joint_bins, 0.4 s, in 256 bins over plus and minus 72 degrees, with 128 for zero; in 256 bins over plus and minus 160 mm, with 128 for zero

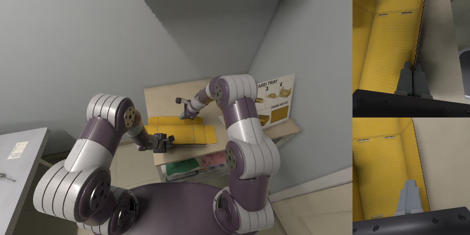R joints -8 34 19 90 48 30 56, 527 -41 92, 19 41 -89, 98 -2 20, 0. L joints -12 6 61 105 132 31 -34, 383 32 34, 36 -47 -81, -91 0 -41, 6. Torso joints 668. Base. Camera 16 -1 737, 62 0 -78, -1 -100 0

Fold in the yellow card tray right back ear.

128 128 128 128 128 128 127 0 127 128 128 128 128 128 128 0 128 122 164 115
